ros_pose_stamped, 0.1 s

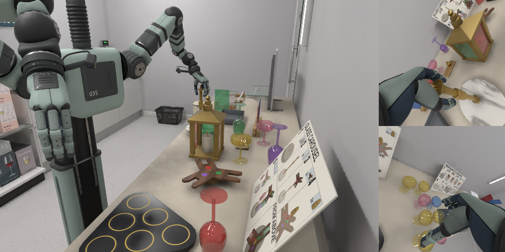R 487 -363 349, 0 0 -100, 87 -50 0, 81, tips 13 -10 103, 18 89 104, 3 90 105, -11 90 102. L 211 564 227, 0 0 -100, -99 12 0, 40, tips 12 -13 105, 20 -66 106, 5 -66 105, -8 -34 55. Base. Camera 882 -578 513, -52 79 -33, 84 54 -1
right_pose: {position: {x: 0.4868, y: -0.3630, z: 0.3489}, orientation: {x: 0.866, y: 0.500, z: -0.003, w: 0.001}}
right_gripper: {position: 0.0806}
right_thumb: {thumb_x: 0.0125, thumb_y: -0.0103, thumb_z: 0.1033}
right_index: {index_x: 0.0177, index_y: 0.0890, index_z: 0.1043}
right_middle: {middle_x: 0.0033, middle_y: 0.0896, middle_z: 0.1053}
right_ring: {ring_x: -0.0105, ring_y: 0.0899, ring_z: 0.1022}
left_pose: {position: {x: 0.2108, y: 0.5644, z: 0.2268}, orientation: {x: 0.663, y: -0.748, z: 0.001, w: 0.002}}
left_gripper: {position: 0.0404}
left_thumb: {thumb_x: 0.0123, thumb_y: -0.0126, thumb_z: 0.1046}
left_index: {index_x: 0.0197, index_y: -0.0656, index_z: 0.1057}
left_middle: {middle_x: 0.0055, middle_y: -0.0655, middle_z: 0.1050}
left_ring: {ring_x: -0.0084, ring_y: -0.0341, ring_z: 0.0550}
base: {forward: 0.0000, left: 0.0000, turn_left: 0.000}

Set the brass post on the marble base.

right_pose: {position: {x: 0.4866, y: -0.3628, z: 0.3492}, orientation: {x: 0.866, y: 0.500, z: -0.002, w: 0.000}}
left_pose: {position: {x: 0.2111, y: 0.5651, z: 0.2280}, orientation: {x: 0.810, y: -0.587, z: -0.001, w: -0.004}}
left_gripper: {position: 0.0406}
left_thumb: {thumb_x: 0.0124, thumb_y: -0.0118, thumb_z: 0.1046}
left_index: {index_x: 0.0197, index_y: -0.0658, index_z: 0.1057}
left_middle: {middle_x: 0.0055, middle_y: -0.0656, middle_z: 0.1049}
left_ring: {ring_x: -0.0083, ring_y: -0.0341, ring_z: 0.0553}
base: {forward: -0.0001, left: 0.0000, turn_left: 0.000}
